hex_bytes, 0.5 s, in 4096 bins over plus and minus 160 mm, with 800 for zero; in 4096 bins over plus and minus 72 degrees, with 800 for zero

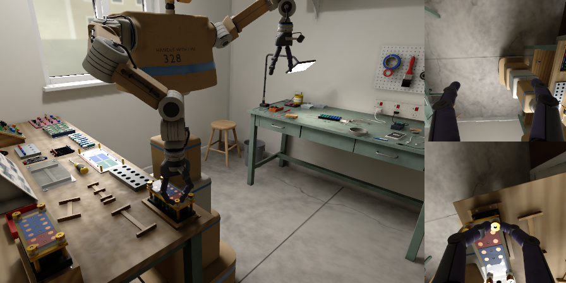R -111 478 716, 0 100 0, -89 0 -46, 12, tips 0 -14 145, 0 14 146. L 291 129 1152, 0 100 0, -72 0 -70, 126, tips 0 75 146, 0 -74 147. Base. Camera 1371, 0 36 93, 100 0 0

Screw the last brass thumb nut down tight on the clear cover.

7F9802807803803E8EFFF800800800800800800800800800800800800000800800800800800800800800800
